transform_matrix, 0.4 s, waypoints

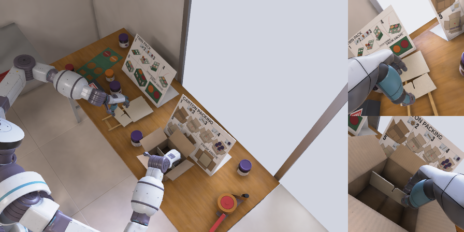R 788 -335 87, 3 1 -100, 100 8 3, 0, tips 22 50 153, 30 68 154, 6 67 154. L 761 142 105, 2 0 -100, -100 -8 -2, 78, tips 21 -9 153, 30 -107 155, 6 -107 154. Base. Camera 244 -902 1828, 37 39 -84, 77 -63 5
right matrix: -0.083 0.996 0.032 0.788 0.997 0.083 0.007 -0.335 0.004 0.033 -0.999 0.087; gripper: 0.000; thumb: 0.022 0.050 0.153; index: 0.030 0.068 0.154; middle: 0.006 0.067 0.154
left matrix: 0.081 -0.997 0.016 0.761 -0.997 -0.081 0.003 0.142 -0.002 -0.017 -1.000 0.105; gripper: 0.078; thumb: 0.021 -0.009 0.153; index: 0.030 -0.107 0.155; middle: 0.006 -0.107 0.154
base: 0.000 0.000 0.000

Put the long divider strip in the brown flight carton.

right matrix: -0.083 0.996 0.034 0.788 0.997 0.083 0.006 -0.335 0.003 0.035 -0.999 0.070; thumb: 0.022 0.064 0.148; index: 0.030 0.060 0.151; middle: 0.007 0.060 0.150
left matrix: 0.081 -0.997 0.016 0.761 -0.997 -0.081 0.003 0.142 -0.002 -0.016 -1.000 0.105; thumb: 0.021 -0.010 0.154; index: 0.030 -0.108 0.155; middle: 0.006 -0.106 0.154
